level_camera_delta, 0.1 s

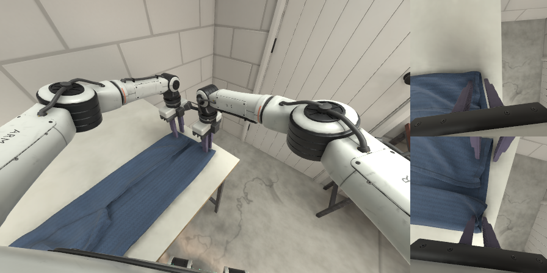R 10 484 401, 0 100 -1, 59 0 81, 21. L -134 485 501, 0 100 0, 60 0 80, 34. Base. Head 8 46. Camera 503, 0 72 70, 100 0 0

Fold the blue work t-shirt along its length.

R501487502500500500517 L501489501499499500505 B500500500 E500500
